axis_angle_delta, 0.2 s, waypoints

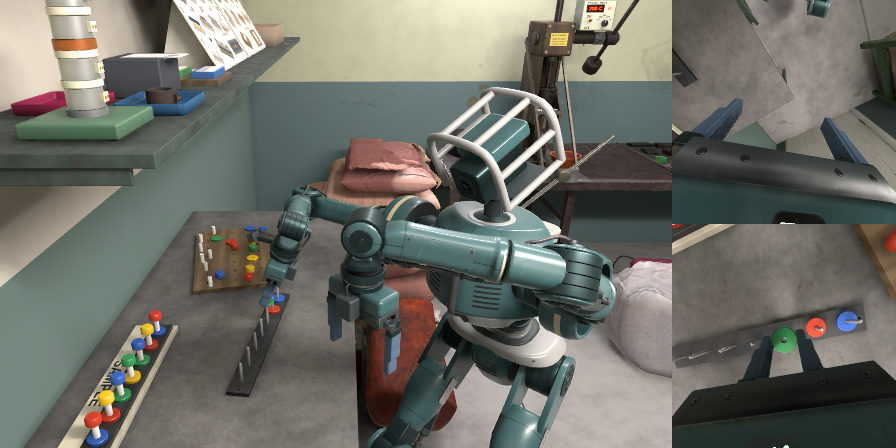R 365 -390 87, 21 -28 -94, -79 -61 0, 33. L 492 43 232, 0 0 -100, 0 100 0, 110. Base. Camera 1004 509 752, -64 -66 -40, -72 70 0

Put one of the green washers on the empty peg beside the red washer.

right position: 0.1 -0.1 -0.5; gripper: 2.9
base: 0.0 0.0 0.0
